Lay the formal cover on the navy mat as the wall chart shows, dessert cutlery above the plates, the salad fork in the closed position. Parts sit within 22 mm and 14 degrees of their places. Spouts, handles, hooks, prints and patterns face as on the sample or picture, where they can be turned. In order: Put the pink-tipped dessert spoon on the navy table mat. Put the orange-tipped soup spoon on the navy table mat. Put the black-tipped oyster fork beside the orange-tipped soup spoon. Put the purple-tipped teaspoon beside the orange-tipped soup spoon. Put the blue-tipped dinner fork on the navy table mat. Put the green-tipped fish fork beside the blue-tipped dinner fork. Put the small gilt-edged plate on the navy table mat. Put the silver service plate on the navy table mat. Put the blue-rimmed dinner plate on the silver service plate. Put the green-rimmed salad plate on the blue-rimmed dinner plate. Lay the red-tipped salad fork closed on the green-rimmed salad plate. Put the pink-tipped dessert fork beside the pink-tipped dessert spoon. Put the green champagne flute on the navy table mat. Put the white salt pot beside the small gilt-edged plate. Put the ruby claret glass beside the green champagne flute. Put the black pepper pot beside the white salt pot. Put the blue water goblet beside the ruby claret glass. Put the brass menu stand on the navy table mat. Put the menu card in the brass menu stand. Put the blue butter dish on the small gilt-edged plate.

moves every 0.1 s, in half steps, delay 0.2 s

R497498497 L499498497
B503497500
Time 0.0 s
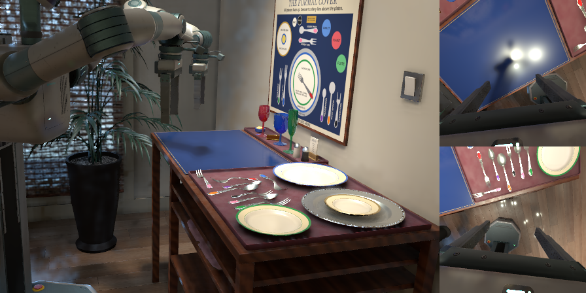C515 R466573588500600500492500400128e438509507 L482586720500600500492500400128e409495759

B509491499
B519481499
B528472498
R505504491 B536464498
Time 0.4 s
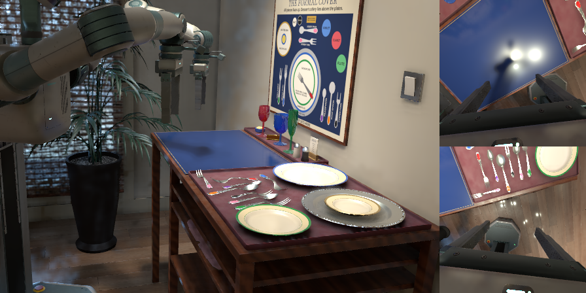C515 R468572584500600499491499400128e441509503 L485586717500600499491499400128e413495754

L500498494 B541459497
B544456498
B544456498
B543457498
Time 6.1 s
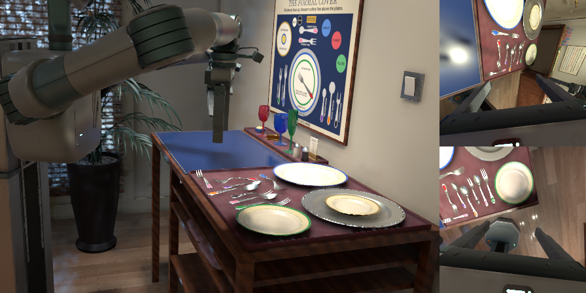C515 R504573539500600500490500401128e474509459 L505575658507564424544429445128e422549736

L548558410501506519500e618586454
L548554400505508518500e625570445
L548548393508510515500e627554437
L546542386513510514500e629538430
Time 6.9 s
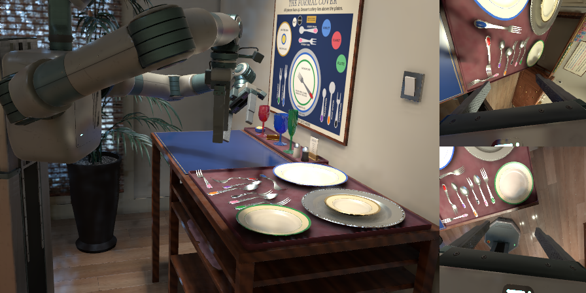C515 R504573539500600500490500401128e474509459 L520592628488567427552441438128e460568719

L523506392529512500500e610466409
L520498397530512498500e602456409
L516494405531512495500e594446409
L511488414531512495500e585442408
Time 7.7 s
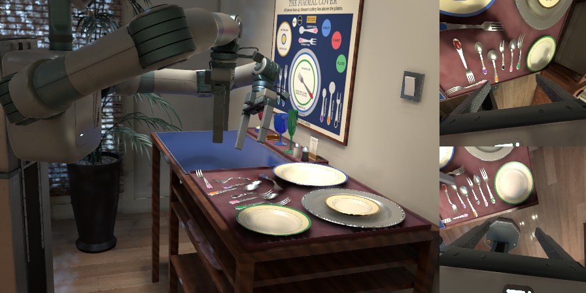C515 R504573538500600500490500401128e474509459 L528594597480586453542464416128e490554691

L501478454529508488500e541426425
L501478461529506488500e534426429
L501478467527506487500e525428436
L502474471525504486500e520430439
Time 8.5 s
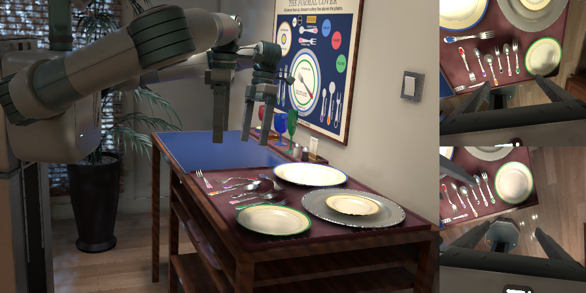C515 R504573538500600500490500401128e474509459 L529587584490598483532487406128e500531670

L502482492517500491500e504452459
L502482494515500492500
L502484494513500491500
L501486496511500493500
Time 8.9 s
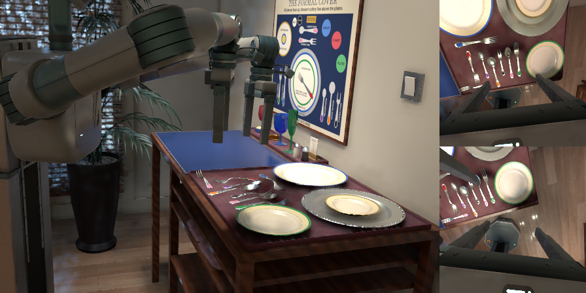C515 R504573538500600500490500401128e474509459 L530584582495600493531495405128e501523664

L501490498508500494500e502482478
L501492498e500484485
L500494500503500497500
hold
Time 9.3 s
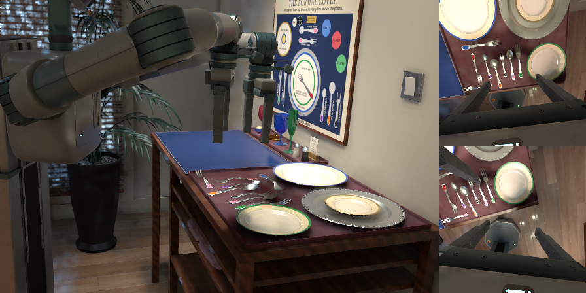C515 R504573538500600500490500401128e474509459 L530583581499600499531499405128e501519661

hold
hold
hold
hold
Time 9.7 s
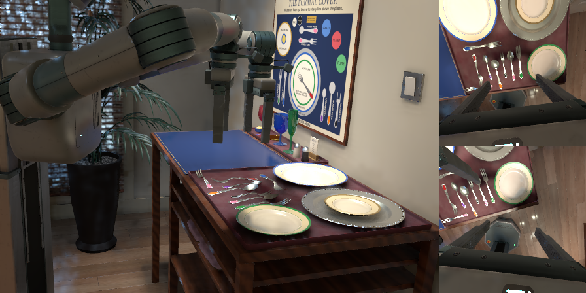C515 R504573538500600500490500401128e474509459 L531582581500600500531500405128e500518661

hold
L496496501
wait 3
R492500485 L498498499500500500460
R485500466 L498498499500500500460
R472504431500504500500 L498498499500500500460
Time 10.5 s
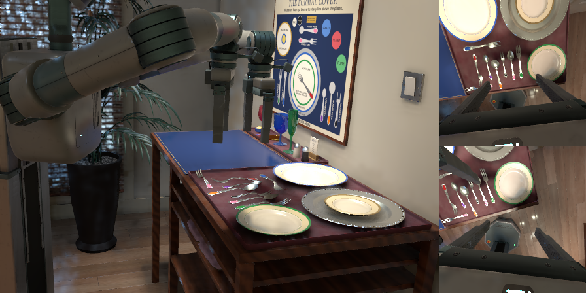C515 R504573538500600500490500401128e474509459 L530582581500600500531500405107e500518661

R457506398500510500500 L496498499500500500460
R443510368500518500500e415522385 L496498499500500500460
R432510349500526500500e394528373 L496498499500500500480
R424512340500534500500e376532370
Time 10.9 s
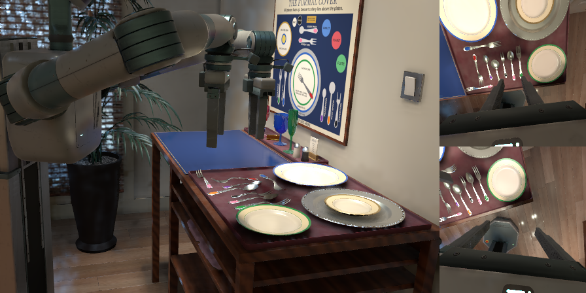C515 R499574524500600500486500401128e466512446 L530582581500600500531500405036e500518661

R418512338499540502500e366540375
R413514341499542502500e355546382 L498492501
R411514342499544502500e346554392
R406512345498544501500e341562403 L498506501
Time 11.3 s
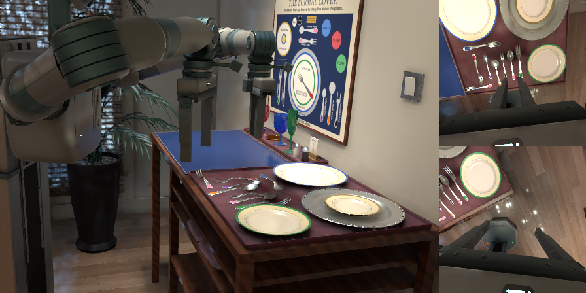C515 R487576499500600501466501406128e445517425 L530582581500600500531500405028e500518661

R401512348498544501500e335568416 L498532501
R398514351498544501500e331574429 L498570501
R396514352499544502500e327578445 L499604504
R390514357499544502500 L499632504
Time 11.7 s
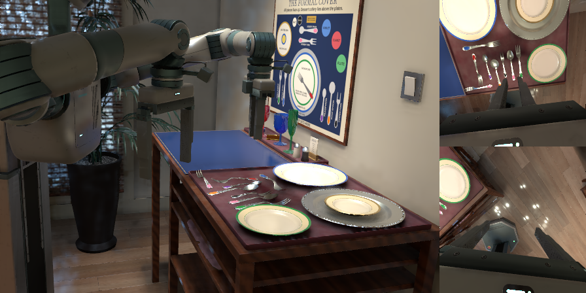C515 R472578474501600501445501417128e418527410 L530586581500600500531500405028e501520661

R385512360499544502500 L499646504
R380512362498542501500 L498644501
R380512369498538501500 L498630501
R394512392498528501500 L498594501e508552494
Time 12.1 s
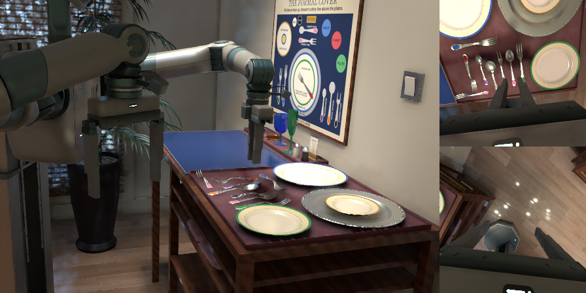C515 R455581451501600501427501432128e389542405 L530607581500600500531500405028e503533661

R414508416498518501500e396550513 L497560503
R429506435498512501500e416528515 L498536501
R441504447e427510516 L497524503
R447502453498506501500e433502516
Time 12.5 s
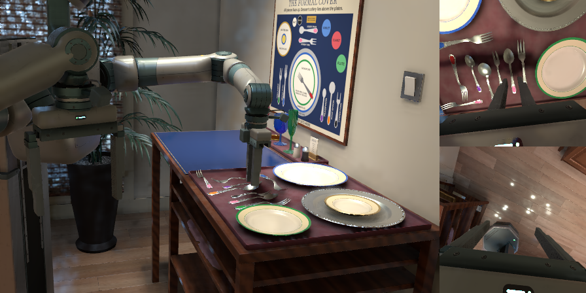C515 R440583436501600501419501442128e369553406 L530620581500600500531500405028e504539661

R457500462e448500514
Re466494509 L499500502
hold
R494498498 L499498502500502500500
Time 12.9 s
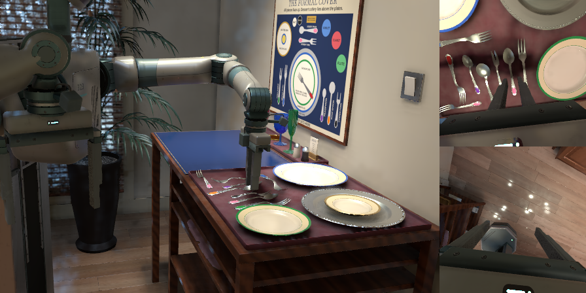C515 R433583429500600501417500444128e359554409 L530622581500600500531500405028e504540661

hold
hold
hold
hold
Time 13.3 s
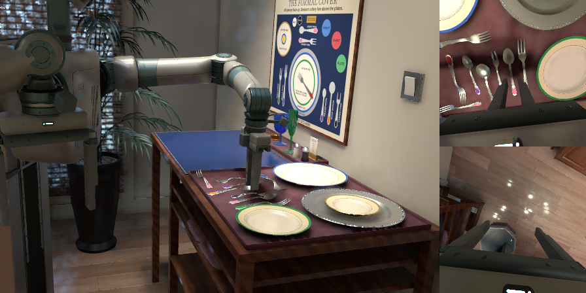C515 R432583429500600500417500444128e358553409 L530622581500600500530500405028e504540661

hold
R497496503
R496496505 L499500504
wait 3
L501508504
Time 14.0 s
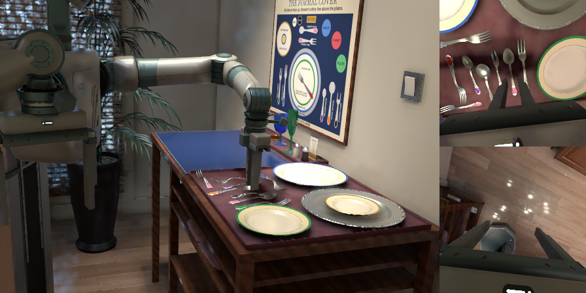C515 R432583429500600500417500444128e358553409 L530622581500600500530500405028e504541661

L502518507
L502534507
L502544507
L499546504
L499542502
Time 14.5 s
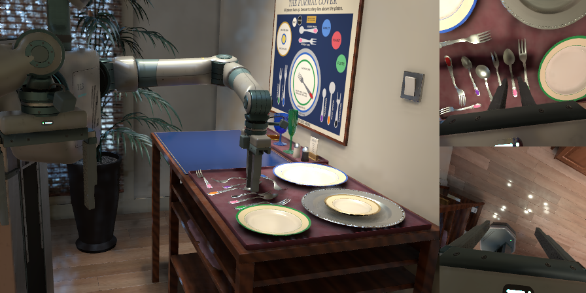C515 R432583429500600500417500444128e358553409 L531625582500600500530500405028e504543661

L499530502
L499522502
hold
hold
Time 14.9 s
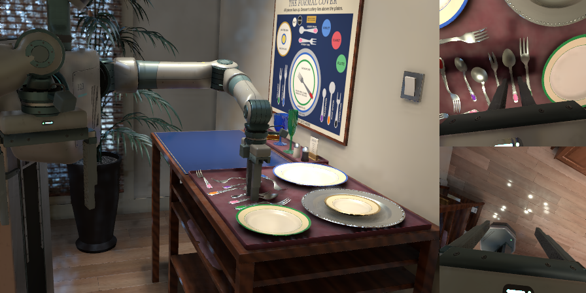C515 R432583429500600500417500444128e358553409 L531632582500600500530500405028e505547661

hold
hold
L497498503500498500472
hold
hold
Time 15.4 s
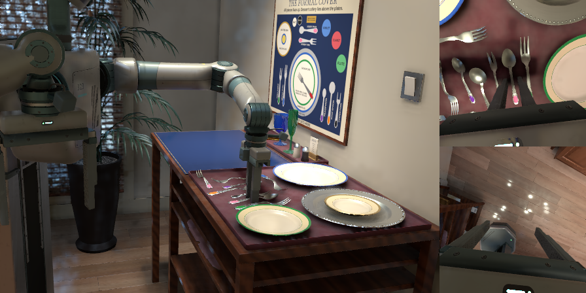C515 R432583429500600500417500444128e358553409 L531633582500600500530500405028e505548661

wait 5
L499496502
L499484502
L499468504
L500444523
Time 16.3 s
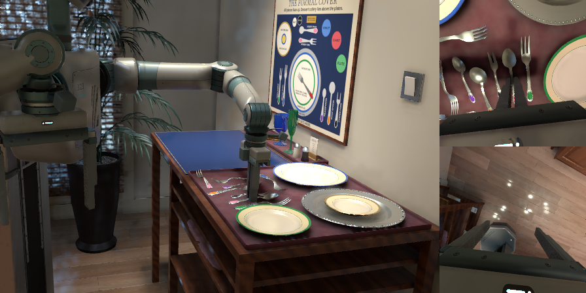C515 R432583429500600500417500444128e358553409 L531633582500600500531500405008e505547661

L500426550500496500500e482452547
L504422591498490499500
L506430629500482500500
L508446657500472500500
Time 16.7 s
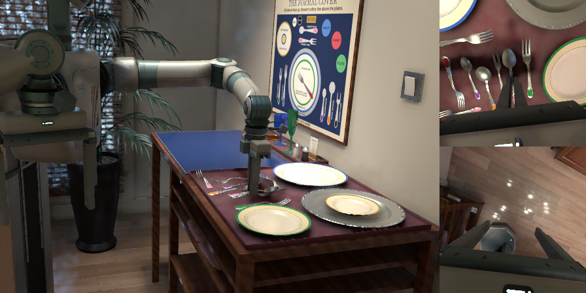C515 R432583429500600500417500444128e358553409 L531626585500600500531500405008e504544664

L508462669500462500500e434482624
L507474673500454500500e426486624
L509482676502448501500
L508488678502444501500
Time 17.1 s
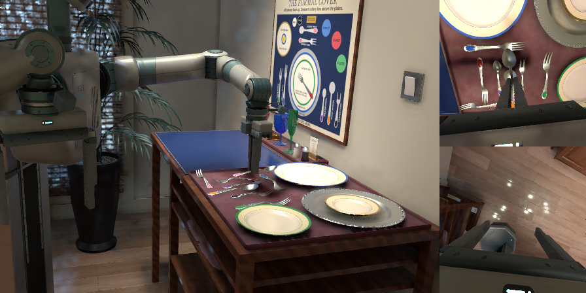C515 R432583429500600500417500444128e359553409 L533616610500600499546499411008e492538688

L508494678502444501500
L509498680500444500500
L509500680500444500500e417508584
L507502679500442500500e420508574
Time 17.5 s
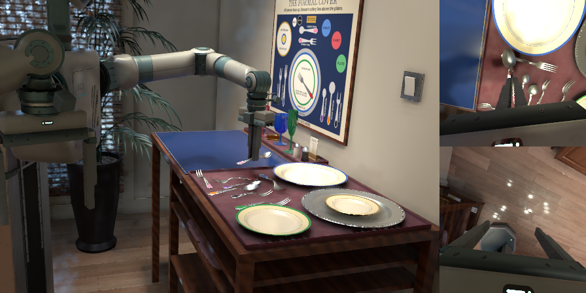C515 R432583429500600500417500444128e358553409 L534615638500600500570500429008e479539705

L508504678500442500500e422508567
L508508678502442501500e429512556
L510508678502442501500e436514548
L508510678502444501500e443510539
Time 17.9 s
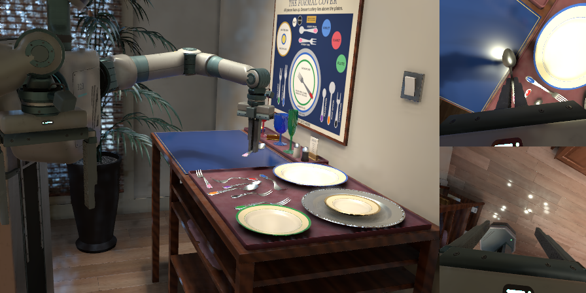C515 R432583429500600500417500444128e358553409 L536615666500600499589500455008e466540717

L508510678502444499500
L508512678502444499500
L510512678502442499500
L511516676502444499500
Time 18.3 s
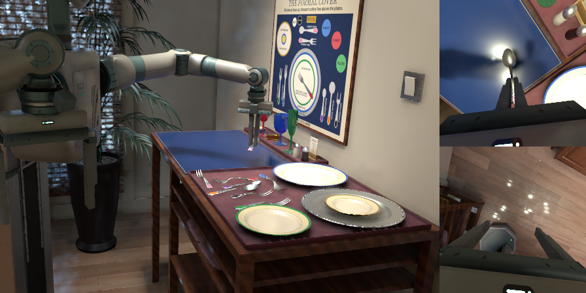C515 R432583429500600500417500444128e358553409 L538617690499600499598500480008e459542721

L509520676502448499500
L509524674502454499500e508510494
L508528671502462499500e527510485
L509534655502472499500
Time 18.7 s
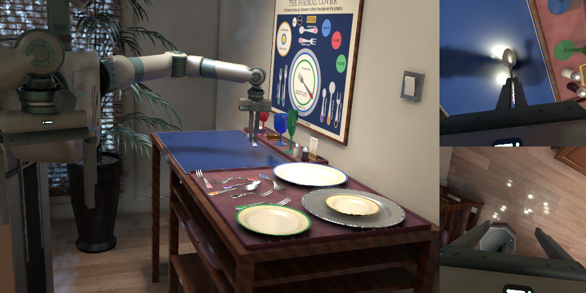C515 R432583429500600500417500444128e359553409 L540620722500600499599501515008e455545724

L508540636502482499500
L507546598502490499500
L504548564
L503542532
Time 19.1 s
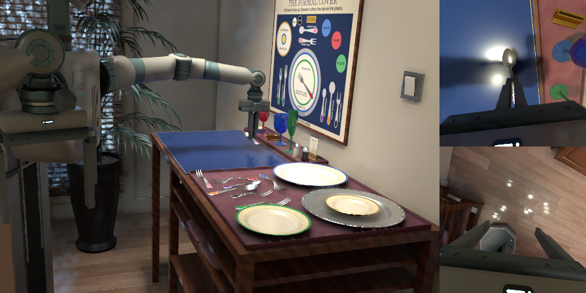C515 R432583429500600500417500444128e359553409 L541625744500600499596501529008e460547721

L500534513
L499520504
hold
hold
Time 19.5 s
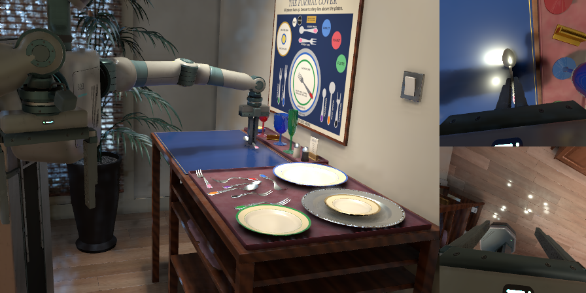C515 R432583429500600500417500444128e359553409 L541633752500600500595500531008e465552717

hold
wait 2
L499498496
hold
L499498496
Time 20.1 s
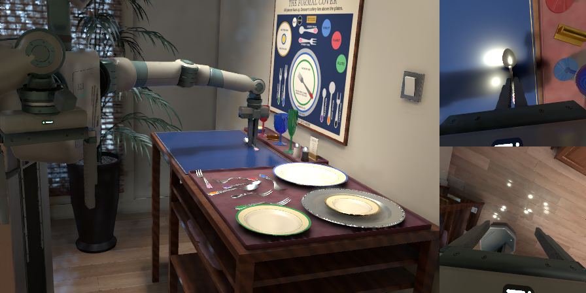C515 R432583429500600500417500444128e359553409 L541634752500600500595500531008e465552717

hold
hold
hold
L498498499500500500520
hold
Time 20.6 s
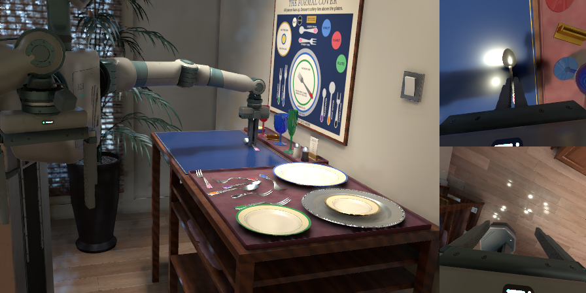C515 R432583429500600500417500444128e359553409 L542634752500600500595500531008e465552717

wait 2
L498498499
hold
L498496499
L498486499
L497470495
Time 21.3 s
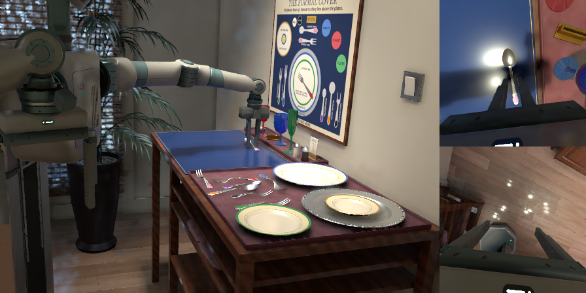C515 R432583429500600500417500444128e359553409 L542634752500600500595500531028e465552717

L494454479
L490442457500504500500
L484440420500510500500
L478446385500516500500e442468535
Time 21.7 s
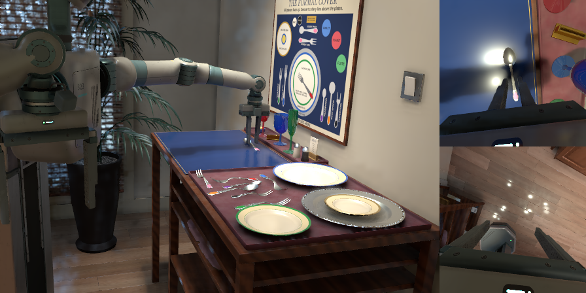C515 R432583429500600500417500444128e359553409 L541630750500600500595500531028e464550718

L473456359500526500500e445472532
L469466343500538500500e455478524
L466474333498548501500
L465480329498556501500
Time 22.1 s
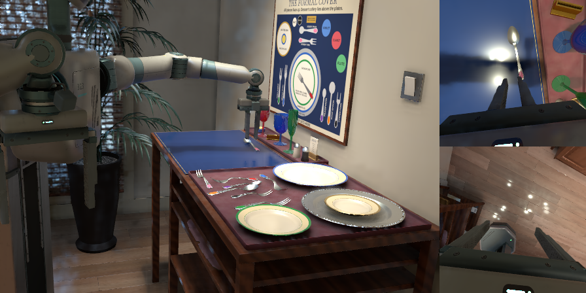C515 R432583429500600500417500444128e359553409 L539621733500600501598499521028e455545724

L466484327498560501500
L466486325498562501500e515494492
L466490325498562501500e527490485
Re504502499 L468490326498564501500e538486478
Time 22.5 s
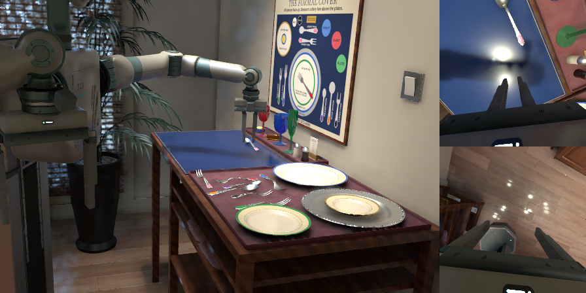C515 R432583429500600500417500444128e359553409 L533618703500600501599500488028e451543726

L466494325498564501500e551488469
L466496325498564501500e559490463
L466496325498564501500e567488455
L467496328498562501500
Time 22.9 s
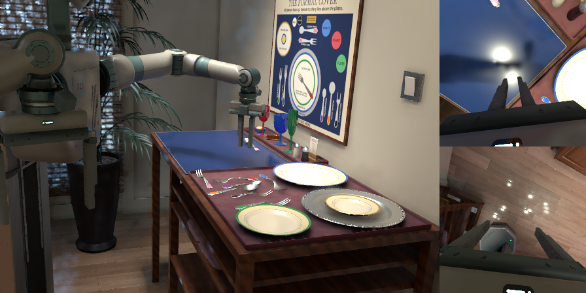C515 R432583429500600500417500444128e359553409 L528617676500600501589500455028e458541722

L466498327499562502500
L466498327499562502500
L467500328498562499500e591488418
L467502330498560499500e591486410
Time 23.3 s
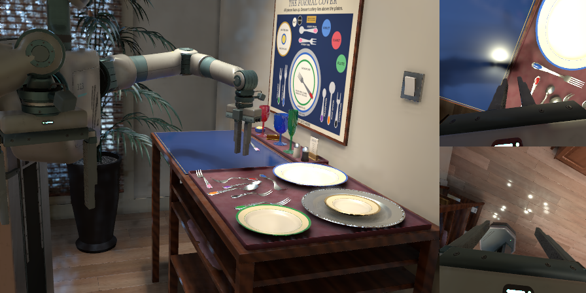C515 R432583429500600500417500444128e359553409 L523617648500600501569501427028e470540713

L466504332498554501500
L466506332498546501500
L468512340498534501500
L472518356498524499500
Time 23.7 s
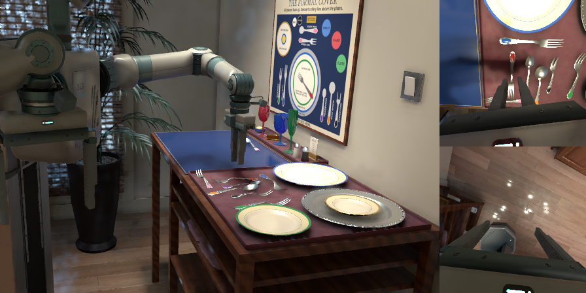C515 R432583429500600500417500444128e359553409 L519617621500600501543500410028e485538698

L478522391498514499500e555506412
L484522427e538508436
L490516462
R499496504 L494510484
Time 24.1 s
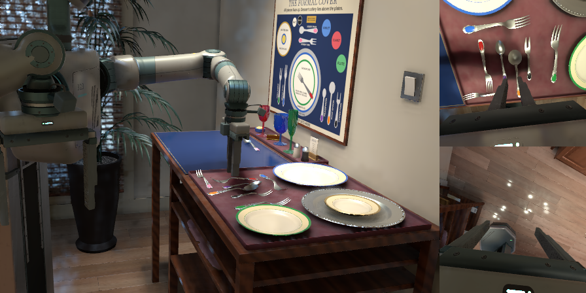C515 R432583429500600500417500444128e359553409 L515620602500600501534500406028e494539685

hold
hold
hold
hold
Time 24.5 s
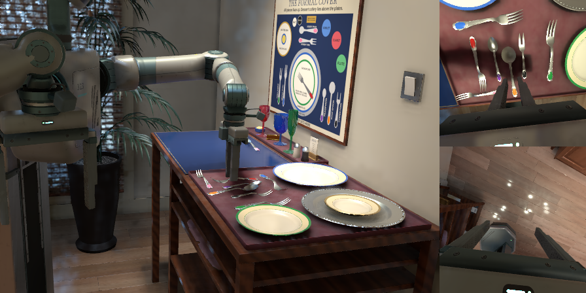C515 R432583429500600500417500444128e359553409 L515622599500600500533500406028e496540681

hold
hold
L498498506
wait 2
L497498503
hold
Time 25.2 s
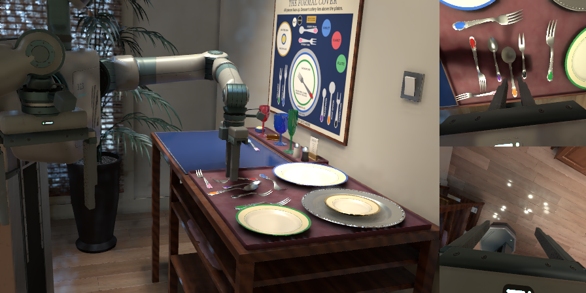C515 R432583429500600500417500444128e359553409 L515622599500600500533500406028e496540681

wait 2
L501508502
L503520505
L505536506
L503546505
